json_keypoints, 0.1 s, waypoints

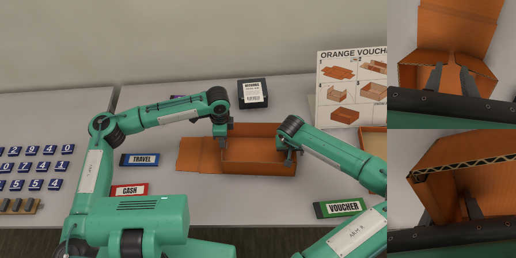R 625 -297 24, 27 -11 -96, -5 99 -13, 44. L 600 -40 93, 0 0 -100, 99 11 0, 32. Base. Camera -134 -228 1070, 60 24 -76, 21 -97 -14
{"right": {"points": [592.4, -283.9, 139.0, 626.3, -328.5, 28.1, 622.8, -265.2, 20.0]}, "left": {"points": [600.4, -39.8, 212.8, 626.4, -37.3, 92.8, 574.6, -42.9, 92.8]}, "base": [0.0, 0.0, 0.000]}

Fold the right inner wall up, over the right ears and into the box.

{"right": {"points": [593.3, -285.0, 124.0, 628.6, -330.1, 13.7, 625.4, -266.8, 5.4]}, "left": {"points": [602.4, -47.4, 216.5, 632.6, -44.8, 96.4, 570.9, -51.7, 96.7]}, "base": [0.1, 0.0, 0.000]}
